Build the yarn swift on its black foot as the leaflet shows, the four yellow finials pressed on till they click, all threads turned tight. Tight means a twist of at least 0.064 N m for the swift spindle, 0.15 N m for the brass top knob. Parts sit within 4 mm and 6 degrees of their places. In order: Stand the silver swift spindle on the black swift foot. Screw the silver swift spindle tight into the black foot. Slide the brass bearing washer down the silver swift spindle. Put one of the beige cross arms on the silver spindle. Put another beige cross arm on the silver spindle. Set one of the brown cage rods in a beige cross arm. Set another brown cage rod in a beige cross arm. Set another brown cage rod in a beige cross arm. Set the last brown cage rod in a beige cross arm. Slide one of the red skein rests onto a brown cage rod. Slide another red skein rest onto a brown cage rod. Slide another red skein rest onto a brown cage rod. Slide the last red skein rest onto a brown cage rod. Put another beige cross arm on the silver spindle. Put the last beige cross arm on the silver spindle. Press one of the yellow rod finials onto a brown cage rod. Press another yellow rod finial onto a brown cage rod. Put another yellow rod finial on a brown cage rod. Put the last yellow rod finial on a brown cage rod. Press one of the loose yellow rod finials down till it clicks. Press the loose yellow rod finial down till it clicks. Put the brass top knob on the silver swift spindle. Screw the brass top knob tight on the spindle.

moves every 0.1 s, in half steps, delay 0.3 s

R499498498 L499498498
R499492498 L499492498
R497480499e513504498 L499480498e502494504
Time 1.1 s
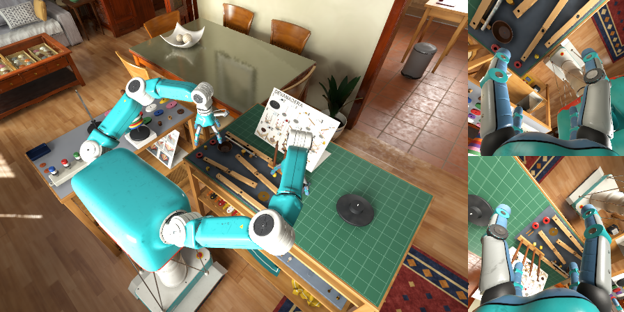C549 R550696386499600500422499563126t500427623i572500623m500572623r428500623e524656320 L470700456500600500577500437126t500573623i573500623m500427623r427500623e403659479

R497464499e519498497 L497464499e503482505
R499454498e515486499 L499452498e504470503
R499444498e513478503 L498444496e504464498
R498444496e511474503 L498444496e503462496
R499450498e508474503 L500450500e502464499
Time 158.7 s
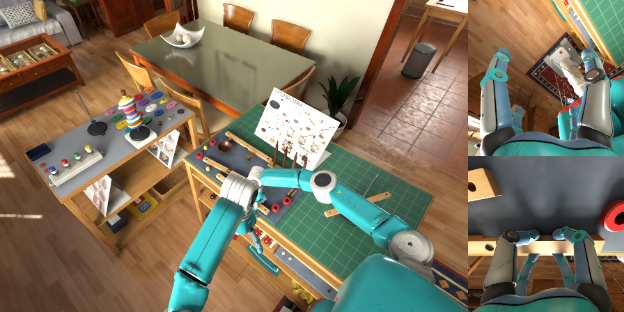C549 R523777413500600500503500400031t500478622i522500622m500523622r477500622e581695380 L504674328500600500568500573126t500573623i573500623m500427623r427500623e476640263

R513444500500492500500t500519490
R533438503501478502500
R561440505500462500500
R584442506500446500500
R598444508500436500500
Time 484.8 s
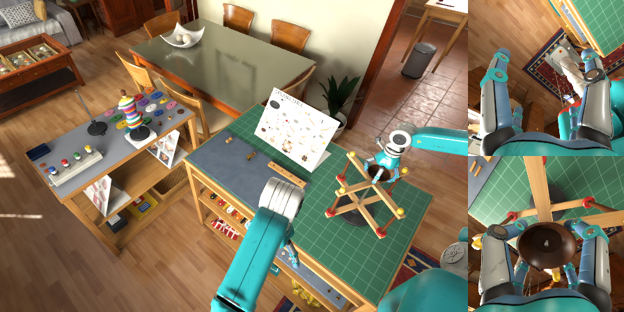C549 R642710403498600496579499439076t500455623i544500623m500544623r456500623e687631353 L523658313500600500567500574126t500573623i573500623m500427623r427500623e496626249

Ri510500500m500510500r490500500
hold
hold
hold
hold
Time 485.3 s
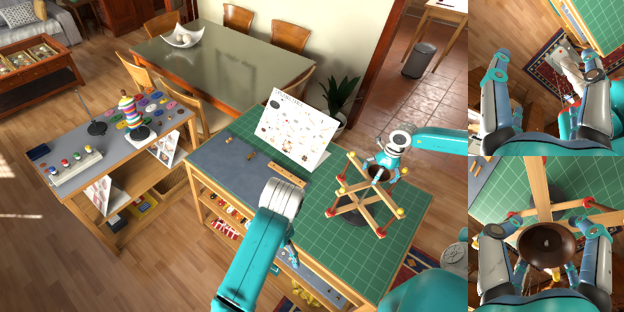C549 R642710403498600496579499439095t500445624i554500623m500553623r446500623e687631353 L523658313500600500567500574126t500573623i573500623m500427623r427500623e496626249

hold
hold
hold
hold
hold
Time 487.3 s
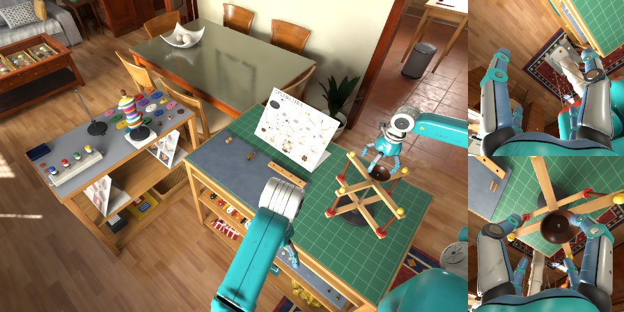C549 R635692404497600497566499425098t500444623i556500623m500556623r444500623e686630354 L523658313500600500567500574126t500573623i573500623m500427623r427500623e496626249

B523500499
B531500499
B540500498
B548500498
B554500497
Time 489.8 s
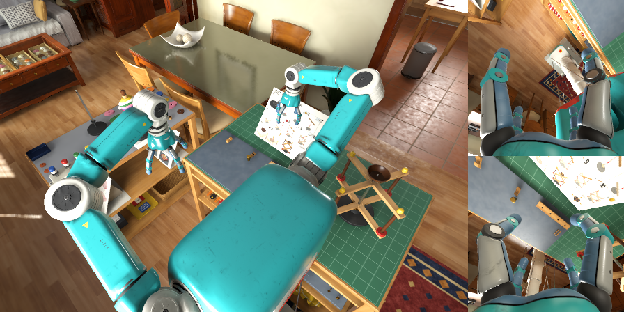C549 R561693473496600496564499423098t500444623i556500623m500556623r444500623e611621415 L448657384499600501569500573126t500573623i573500623m500427623r427500623e418623319

R524486485
hold
R516490496
hold
R507506492502502499500t500508500i494500500m500494500r507500500 L508500494 B500500500
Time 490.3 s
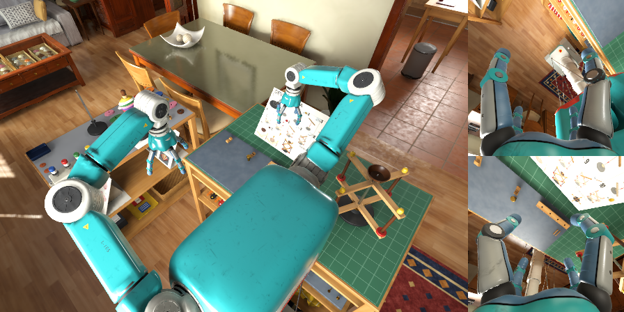C549 R561693474496600495565499424098t500444623i556500623m500556623r444500623e611620415 L448658384499600500569500573126t500573623i573500623m500427623r427500623e418623319

R494526492502514499500t500514500i488500500m500489500r512500500
R479548499502526499500t500512500m500489500r512500500
R465570507504540498500i488500500m500489500r512500500e485648593
R455584509504550498500i488500500m500488500r512500500
R442594510504556498500t500502500i488500500m500488500r512500500
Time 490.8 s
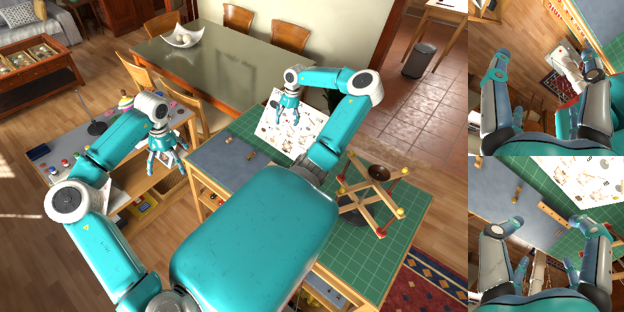C549 R558697474496600495560499420086t500451624i551500623m500551623r450500623e611623417 L447658384499600500569500573126t500573623i573500623m500427623r427500623e418623319

R436604511502558499500t500509500i488500500m500488500r512500500
R432604512502560499500t500512500i494500500m500493500r505500500e413668576 Le507518519
R430606513502560499500t500513500i494500500m500494500r505500500
R432606512502560499500t500502499i495500499m500495499r505500499
R434604511502558499500t500504498i489500497m500490497r510500497
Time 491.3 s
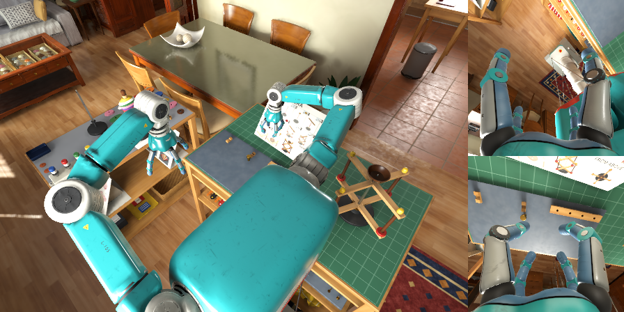C549 R542720477497600498518498402060t500460624i533500623m500534624r467500623e607650432 L447658384499600500569500573126t500573623i573500623m500427623r427500623e418623319

R437600510502554499500t500502499i498500499m500498499r501500499
R447592507502546499500t500507499i496500499m500495499r504500499
R470572502503528501500
R490552498503512501500i497500499
R501526497t500498502i504500502m500504502r496500502
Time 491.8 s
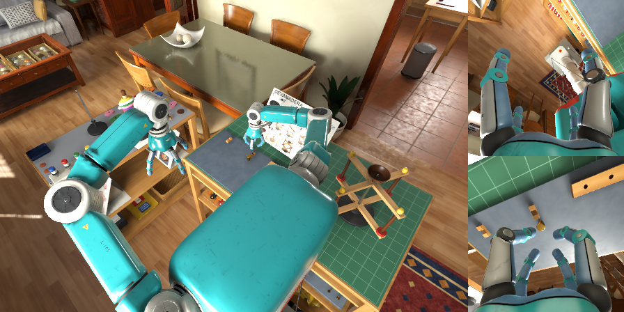C549 R523748481499600499465499406039t500472622i523500622m500524622r476500621e589678440 L447658385499600500569500573126t500573623i573500623m500427623r427500623e418623319

Ri505500502
Rt500497501
Rt500499500m500502500
hold
hold
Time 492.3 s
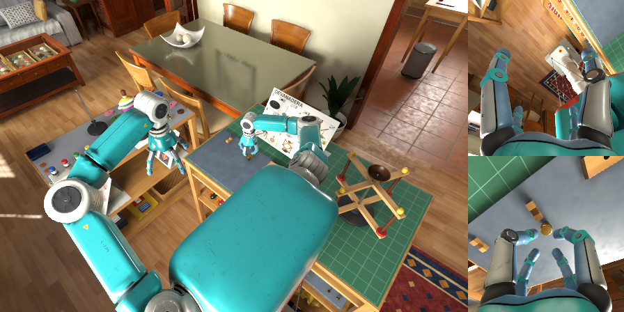C549 R518760482500600500453500412038t500474624i526500623m500525623r474500623e583685440 L447658385499600500569500573126t500573623i573500623m500427623r427500623e418623319

hold
hold
R500498496
hold
R499500494
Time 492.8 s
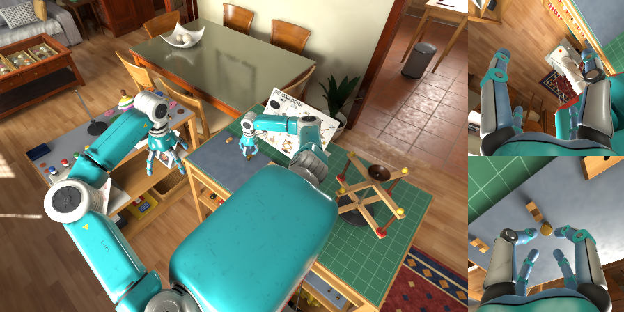C549 R518760482500600500453500412040t500473623i527500623m500526623r473500623e583685440 L447658385499600500569500573126t500573623i573500623m500427623r427500623e418623319

hold
hold
R504512494
R508526494
R510532493
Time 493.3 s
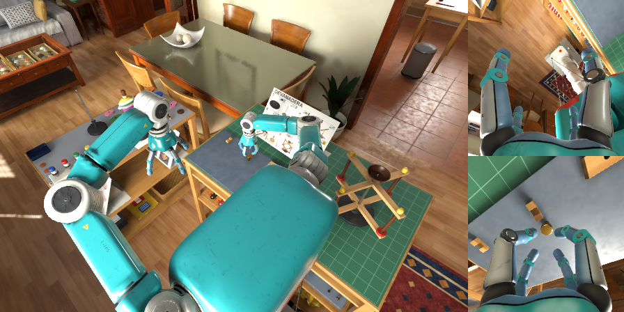C549 R518760482500600500453500412040t500473623i527500623m500527623r473500623e582685440 L447658385499600500569500573126t500573623i573500623m500427623r427500623e418623319

R508528494
R505524493
R502522495
R499518494
R499512494
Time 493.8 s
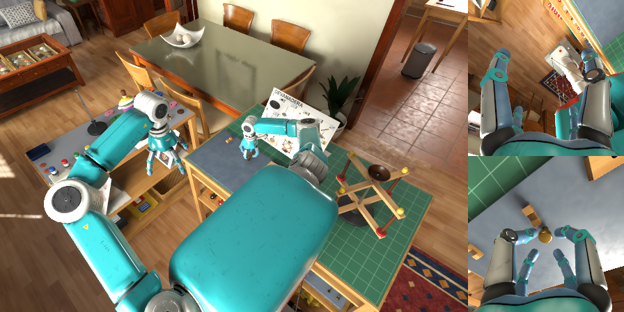C549 R519766482500600500453500412040t500473623i527500623m500527623r473500623e582688440 L447658385499600500569500573126t500573623i573500623m500427623r427500623e418623319

R501508493
R500504491
R498502492
hold
hold
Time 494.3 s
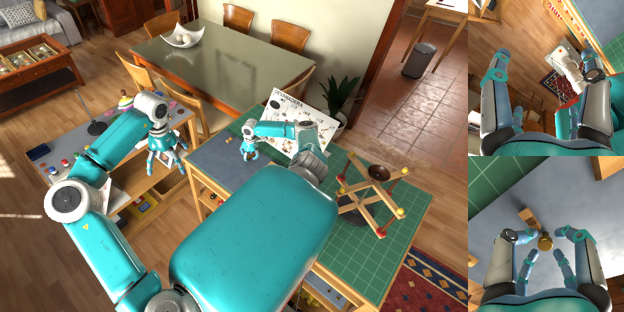C549 R519771482500600500453500412040t500473623i527500623m500527623r473500623e581690439 L447658385499600500569500573126t500573623i573500623m500427623r427500623e418623319

hold
Rt500506500i495500500m500495500r505500500
hold
Rt500506500i494500500m500495500r506500500
Rt500506500i494500500m500495500r506500500
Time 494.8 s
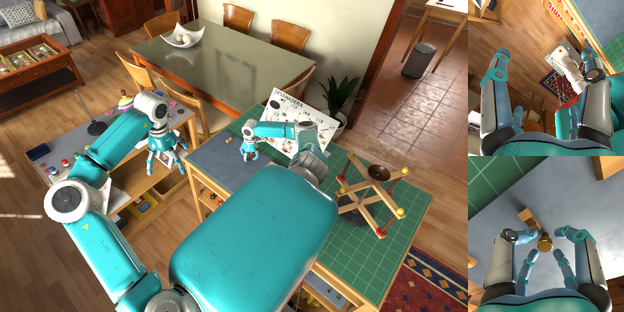C549 R519771482500600500453500412040t500473623i527500623m500527623r473500623e580690439 L447658385499600500569500573126t500573623i573500623m500427623r427500623e418623319

Rt500506500i494500500m500495500r506500500
Rt500506500i494500500m500495500r506500500
Rt500502500i494500500m500495500r501500500
Rt500500499i494500499m500499499
Rt500507496i491500496m500491496r511500495
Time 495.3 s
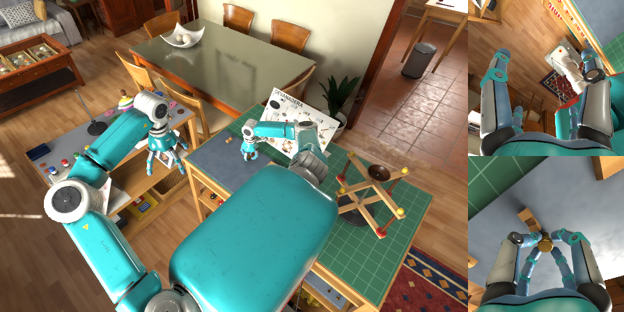C549 R519771482500600500453500412024t500483624i519500624m500520623r481500624e580690439 L447658385499600500569500573126t500573623i573500623m500427623r427500623e418623319

Rt500513494i486500492m500485492r519500491
R500484491t500514494i484500491m500483492r520500490
R501460493t500512494
R509440495501490502500r518500491
R518432495501472502500t500513493i483500490m500483491r519500490
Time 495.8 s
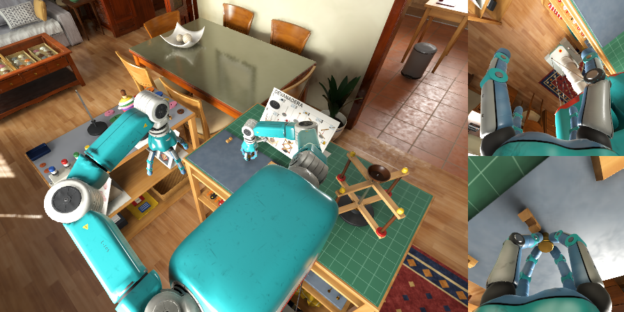C549 R519771482500600500453500412019t500485623i515500623m500517623r483500623e581690439 L447658385499600500569500573126t500573623i573500623m500427623r427500623e418623319

R527434495500452500500t500514493i481500489m500481490r521500489
R536440495500440500500t500516492i479500488m499479488r523500487
R540444495501434502500t500516491i479500487m499478487r524500486
R543448496502432499500m499478487
R541448497502434499500
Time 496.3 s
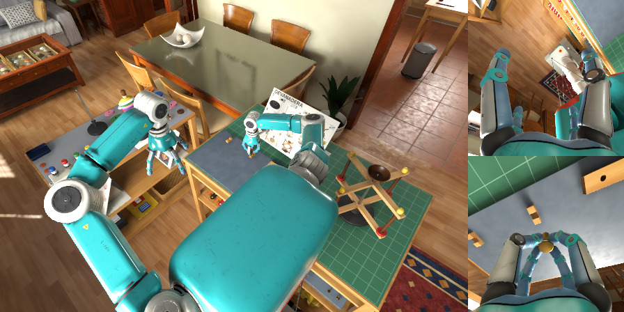C549 R522756482500600500471500404019t500485623i515500623m500517623r483500623e587681440 L447658385499600500569500573126t500573623i573500623m500427623r427500623e418623319

R541446497500434500500
R543446496500432500500
R543446496501432502500
R543446496501432502500
R545446495502432499500
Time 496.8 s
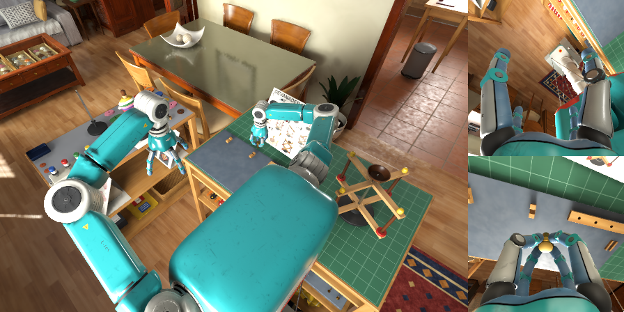C549 R532741481500600500534500406018t500485623i515500623m500517623r483500623e597668439 L447658385499600500569500573126t500573623i573500623m500427623r427500623e418623319

R545446495502432499500
R546448497500432500500
R547448496501432502500m499478488
R546446494503432501500m499478488
R546446494502432499500m499478488
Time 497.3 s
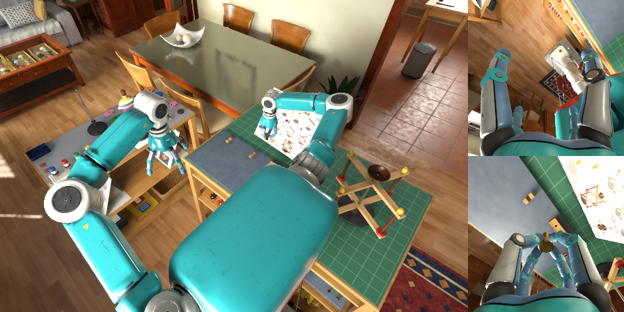C549 R543725480500600500587500451018t500485623i515500623m500517623r483500623e606651433 L447658385499600500569500573126t500573623i573500623m500427623r427500623e418623319

R546446494500432500500m499478488 L504500495
R548448493500432500500m498478488
R550448492500430500500m498478488
R547448491500430500500m498478488
R549446490500430500500m498478488
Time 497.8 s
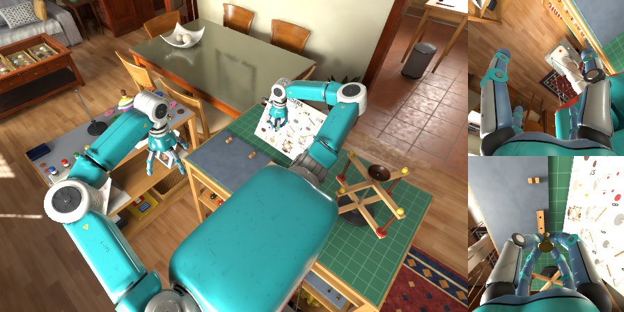C549 R551711480500600500600500507018t500485623i515500623m500517623r483500623e610639427 L447658384499600500569500573126t500573623i573500623m500427623r427500623e418623319

R549448490502432499500m498478488
R547448491502438499500m498478488
R538460492502456499500m498478488
R525476492503478496500m498478488
Rm498478488
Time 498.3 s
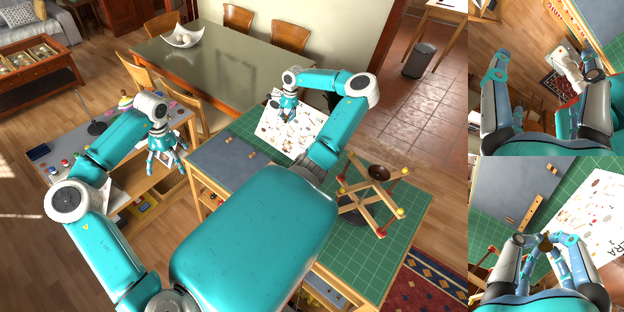C549 R562696479500600499572501569018t500485623i515500623m500517623r483500623e612624417 L447658385499600500569500573126t500573623i573500623m500427623r427500623e418623319

R514494493m498478488
R516494492502498499500m498478488
Rm498478488
R514496493m498478488
Rm498478488 B498500500
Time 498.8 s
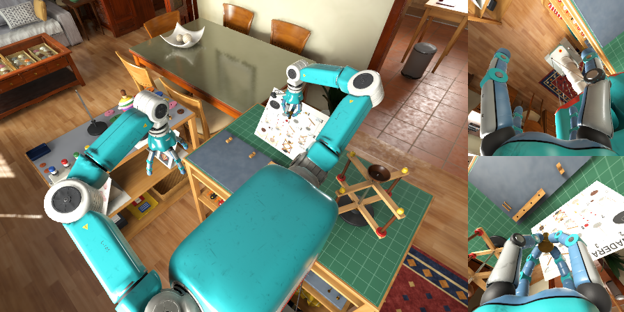C549 R564693479500600500562500578018t500485623i515500623m500517623r483500623e612622416 L447658385499600500569500573126t500573623i573500623m500427623r427500623e418623319

Rm498478488 B492500500
Rm497478488 B483500500
Rt499516491m497478488 B474500501
Rt499516491m497478488 B466500501
Rt499516491m497478488 B458500502
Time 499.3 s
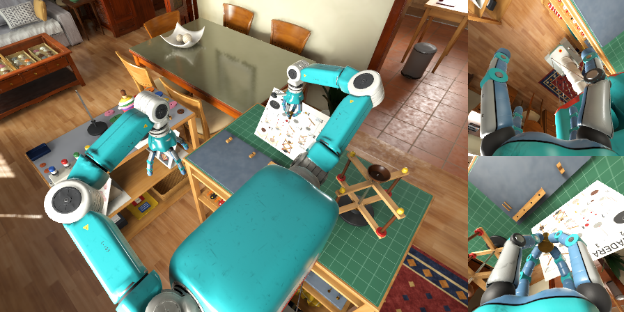C549 R565693479500600499562501578018t500485623i515500623m500517623r483500623e613622415 L448658384500600500569500573126t500573623i573500623m500427623r427500623e419623318

Rt499514493i482500489m497481490r521500488 B451500502
Rt499511494i485500492m497485492r519500490 B445500503
R515494490m497485492 B439500503
R505510493t499512494m497485492 B434500500
R488516506t499513493i483500490m497482491r521500489 B432500500
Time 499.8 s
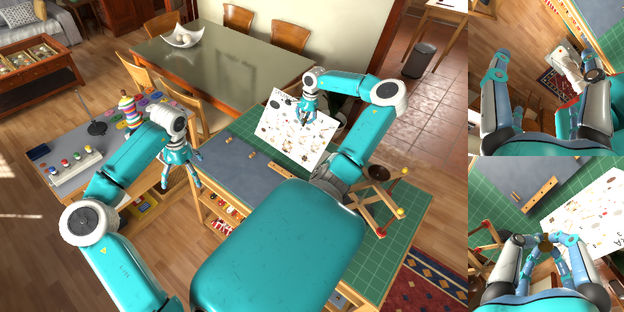C549 R581692463500600500562500578018t500485623i515500623m500517623r483500623e631622398 L465657367499600500568500573126t500573623i573500623m500427623r427500623e438623299

R470518524t499515492i480500488m497480489r523500487 L468518530 B431500501
R471516522t499516491i478500487m497478488r525500486 L466518526 B431500501
R494504501498500501500t499516491m497478488 B432500502
Rt499516491m497478488 L517490485 B435501501
R504500495501500502500t499516491m497479488 B438501502
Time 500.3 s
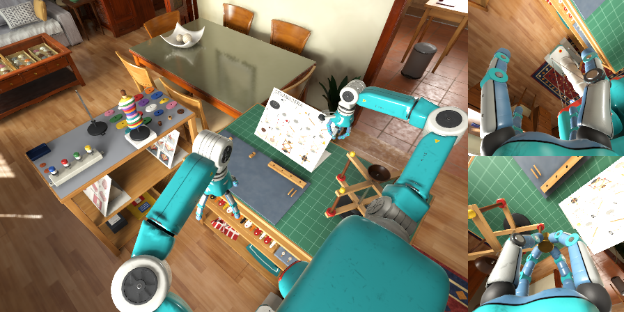C549 R606692440500600501561499579018t500485623i515500623m500517623r483500623e652631385 L490658345499600500568500573126t500573623i573500623m500427623r427500623e461626281

Rt499516491m497479488 B442500502
Rt499516491m497479488r524499485 B447500503
Rt499516491m497479488 B454500503
Rt499512494i486499492m497485493r519499490 B462500503
Rt499512494m497485493r518499491 B470500503
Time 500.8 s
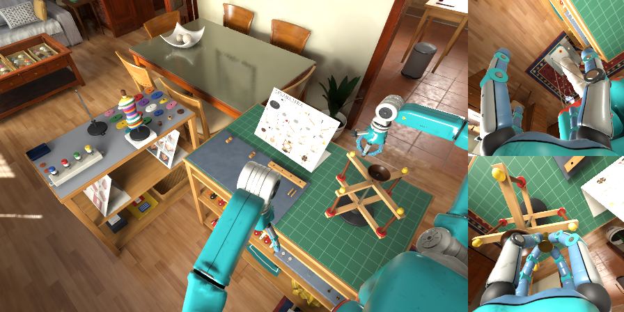C549 R632692416500600500561500579018t500485623i515500623m500517623r483500623e682633359 L516658320500600500568500574126t500573623i573500623m500427623r427500623e491626254

Rt499512494m497485493r519499490 B478500503
Rt499512494m497485492 B487500502
Rt499514492i482499489m497481490r522499487
Rt499515492i479499488m497479489r524499486
Rt499516491i479499487m496478488r525499485
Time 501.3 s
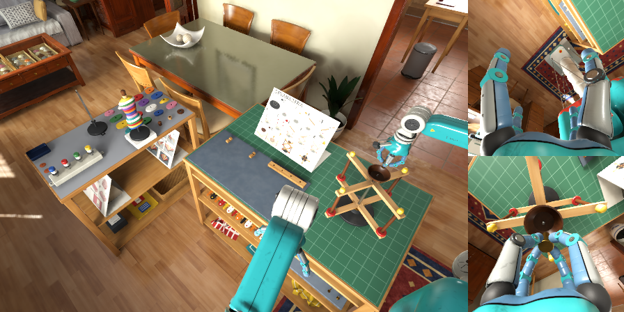C549 R644692404499600500560500580019t500485623i515500623m500517623r483500623e691632350 L529658308499600501567500574126t500573623i573500623m500427623r427500623e501626244

Rt499516491m496478488
Rt499516491m496478488r525499485
Rt499516491i479499488m496479488r525499485
Rt499516491i479499488m496479488r525499485
Rt499516491i479499488m496479488r525499485
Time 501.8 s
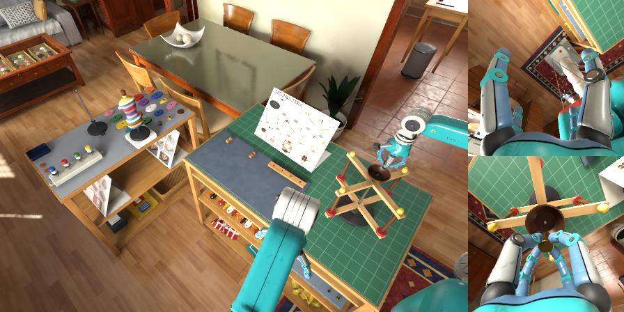C549 R644692404500600500560500580018t500485623i515500623m500517623r483500623e692632349 L529658307500600500567500574126t500573623i573500623m500427623r427500623e502626243

Rt499516491i479499488m496479488r525499485
Rt499516491i479499488m496479488r525499485
R504506498t499516491i479499488m496479488r525499485
R508518494500502500500t499516491i479499488m496479488
R512526492499504498500t499516491i479499488m496479488
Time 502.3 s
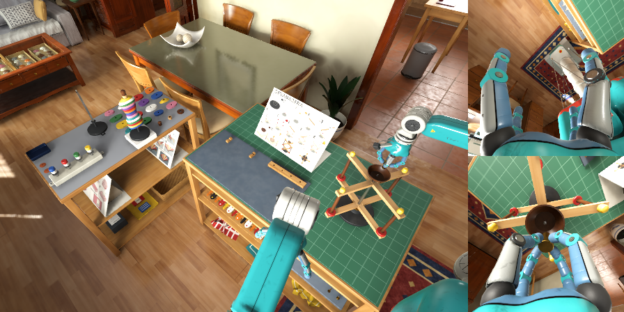C549 R644692404500600500560500580018t500485623i515500623m500517623r483500623e692632349 L529658307500600500567500574126t500573623i573500623m500427623r427500623e502626243

R509528495t499516491i479499488m496479488
R504524498t499516491i479499488m496479488r525499484
R502514499t499512494i485499492m496484492r521499488
Rt499511494i486499493m496485493r519499490
Rt499512494i486499493m496485493r520499489
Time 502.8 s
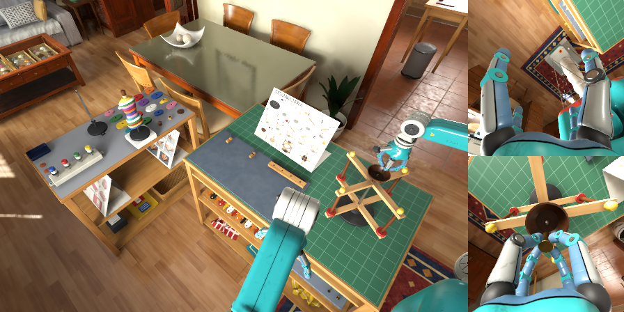C549 R646697403500600500562500579018t500485623i515500623m500517623r483500623e692632349 L529658307500600500567500574126t500573623i573500623m500427623r427500623e502626243

Rt499512494i486499493m496485493r520499489
Rt499512494i486499493m496485492r520499489
Rt499512494i486499493m496485492r520499489
Rt499512494i486499493m496485492r520499489
Rt499512494i486499493m496485493r520499489
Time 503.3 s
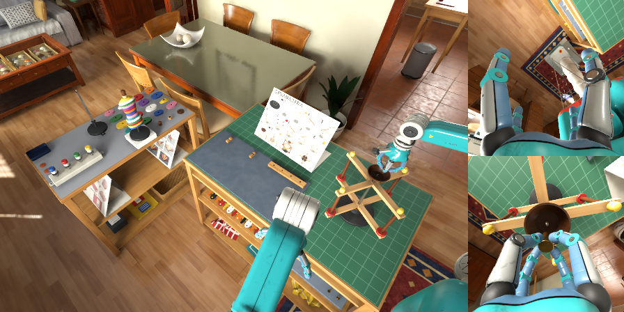C549 R646699403500600500562500579019t500485623i515500623m500517623r483500623e692632349 L529658307500600500567500574126t500573623i573500623m500427623r427500623e502626243

R499502498t499512494i486499493m496485493r520499489
R493506499t499512494i486499493m496485493r520499489
R486508498t499512494i486499493m496485493r520499489
R482510500t499512494i486499493m496485493r520499489
R487508500t499512494i486499493m496485492r520499489
R493508499t499512494i486499493m496485492r520499489
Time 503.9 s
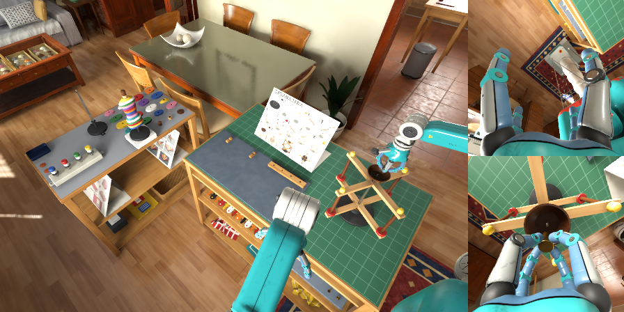C549 R645699403500600500562500579019t500485623i515500623m500517623r483500623e692633349 L529658307500600500567500574126t500573623i573500623m500427623r427500623e502626243

R499508498t499512494i486499493m496485492r520499489
R502506499t499512494i486499493m496485493r520499489
R502506499t499512494i486499493m496485493r520499489
R502506499t499512494i486499493m496485493r520499489
R501506497t499512494i486499493m496485493r520499489
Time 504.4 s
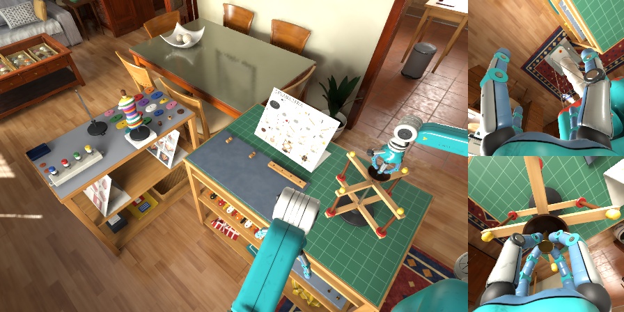C549 R642701403500600500562500579019t500485623i515500623m500517623r483500623e691636352 L529658307500600500567500574126t500573623i573500623m500427623r427500623e502626243

R501506497t499512494i486499493m496485493r520499489
R502506499t499512494i486499493m496485493r520499489
R502506499t499512494i486499493m496485493r520499489
R502506499i486499493m496485493r520499489
R502506499i486499493m496485493r520499489
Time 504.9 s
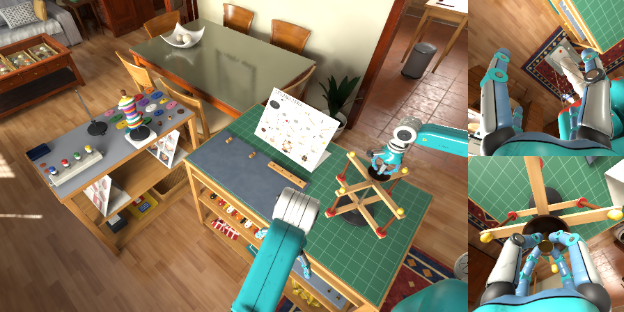C549 R642702403500600500562500579019t500485623i515500623m500517623r483500623e691636352 L529658307500600500567500574126t500573623i573500623m500427623r427500623e502626243

R502504499i486499493m496485493r520499489
R502506499i486499493m496485493r520499489
Rt499513493i483499491m496482491r522499487
Rt499515492i481499489m496480489r524499485
Rt499516491i479499488m496478488r525499484
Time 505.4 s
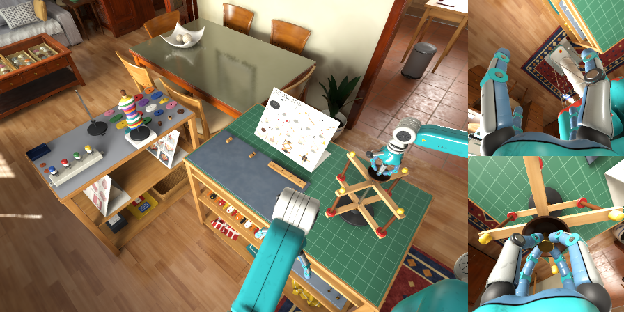C549 R642703403500600500562500579019t500485623i515500623m500517623r483500623e691637352 L529658307500600501567500574126t500573623i573500623m500427623r427500623e502626243

Rt499516491i479499488m496478488r525499485
Rt499516491i479499488m496479488r524499485
Rt499516491i479499488m496479488r524499485
Rt499516491i479499488m496479488r524499485
Rt499516491i479499488m496479488r524499485
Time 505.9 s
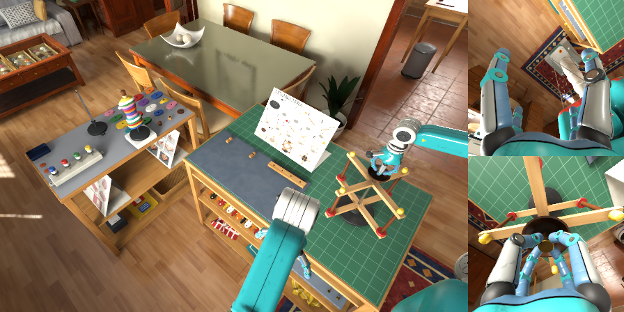C549 R642703403500600500562500579018t500485623i515500623m500517623r484500623e691637352 L529658307500600501567500574126t500573623i573500623m500427623r427500623e502626243

Rt499516491i479499488m496479488r524499485
R502506499500516500500t499516491m496479488r524499485
R502506499501558502500t499516491m496479488r524499485
R502506499501592502500t499516491m496479488r524499485
R504506498498606501500t499516491m496479488r524499485
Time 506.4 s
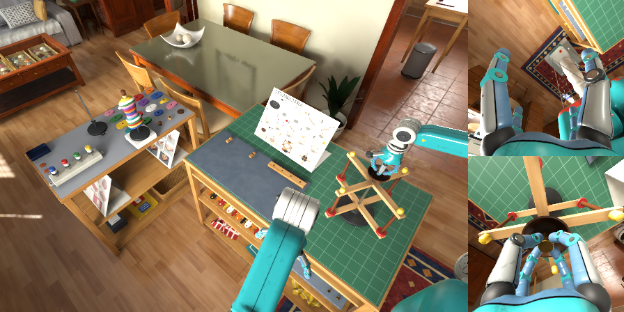C549 R642703403500600500563500578018t500485623i515500623m500517623r484500623e691637352 L529658307500600501567500574126t500573623i573500623m500427623r427500623e502626243

R502506499498608501500t499516491i479499487m496479488r524499485
R502506499500608500500t499516491i479499487m496479488r524499485
R503506496500608500500t499516492i479499488m496479489r524499486
R501506497500606500500t499516491i479499488m496479488r524499485
R501506497498608501500t499516491i479499488m496479488r524499485
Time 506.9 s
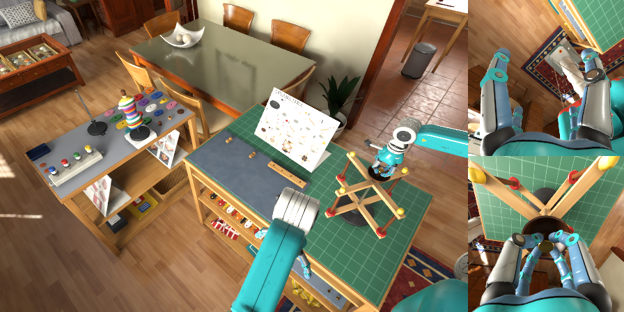C549 R642703403500600500599500512018t500485623i515500623m500517623r484500623e691637352 L529658307500600500567500574126t500573623i573500623m500427623r427500623e502626243

R501506497499608503500t499516491i479499488m496479488r524499485
R501506497501608502500t499516491i479499488m496479488r524499485
R501506497500606500500t499516491i479499488m496479488r524499485
R501506497498606501500t499516491i479499488m496479488r524499485
R501506497499608503500t499516491i479499488m496479488r524499485
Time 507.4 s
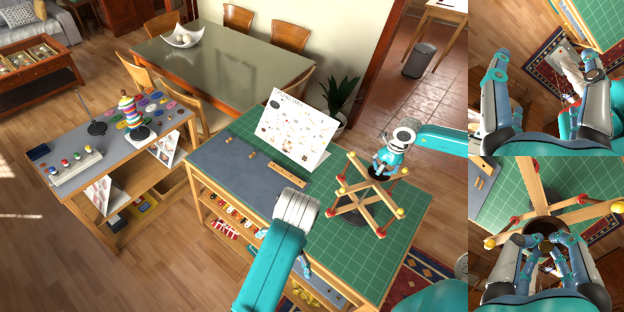C549 R642703403500600500556500417018t500485623i515500623m500517622r484500623e691637352 L529658307500600500567500574126t500573623i573500623m500427623r427500623e502626243

R501506497499608503500t499516491i479499488m496479488r524499485
R499506498498606501500t499516491i479499488m496479488r524499485
R499506498498606501500t499516491i479499488m496479488r524499485
R499506498500608500500t499516491i479499488m496479488r524499485
R499506498500608500500t499516491i479499488m496479488r524499485
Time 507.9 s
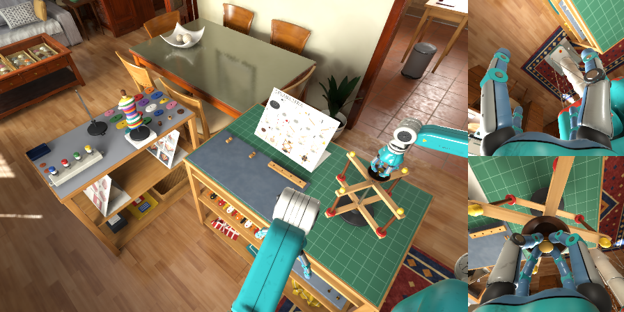C549 R643703403500600500470500405018t500485623i515500623m500517622r484500623e692636351 L529658307500600501567500574126t500573623i573500623m500427623r427500623e502626243

R499506498499608503500t499516491i479499488m496479488r524499485
R499506498499606503500t499516491i479499488m496479488r524499485
R500506500500608500500t499516491i479499488m496479488r524499485
R500506500500592500500t499516491i479499488m496479488r524499485
R500506500499550503500t499516491i479499488m496479488r524499485
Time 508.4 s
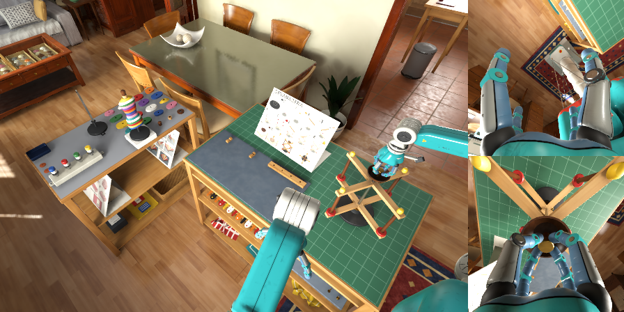C549 R643703403500600500401500484018t500485623i515500623m500517622r484500623e692636351 L529658307500600501567500574126t500573623i573500623m500427623r427500623e502626243

Rt499516491i479499488m496479488r524499485
R500506500500504500500t499516491i479499488m496479488r524499485
Rt499516491i479499488m496479488r524499485
R500506500500500500500t499516491i479499488m496479488r524499485
R500502500t499516491i479499488m496479488r524499485
